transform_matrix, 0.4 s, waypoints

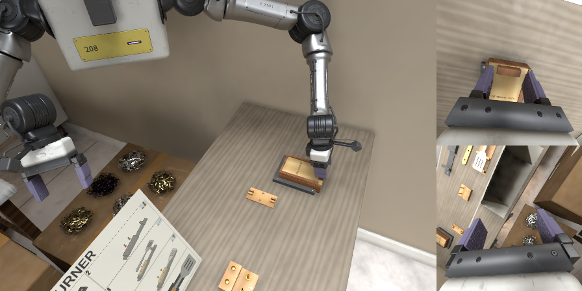R 470 -126 337, 48 12 -87, 3 -99 -12, 94. L 356 593 80, 14 19 -97, 79 -61 0, 55. Base. Camera 912 177 811, -71 8 -69, 18 98 -7
right matrix: 0.875 0.031 0.483 0.470 -0.031 -0.992 0.120 -0.126 0.483 -0.120 -0.867 0.337; gripper: 0.094
left matrix: 0.598 0.790 0.139 0.356 0.768 -0.614 0.185 0.593 0.231 -0.004 -0.973 0.080; gripper: 0.055
base: 0.000 0.000 0.000

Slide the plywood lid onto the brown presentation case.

right matrix: 0.875 0.031 0.483 0.471 -0.031 -0.992 0.120 -0.125 0.483 -0.120 -0.867 0.337
left matrix: 0.598 0.790 0.138 0.345 0.768 -0.614 0.184 0.581 0.230 -0.004 -0.973 0.140; gripper: 0.094
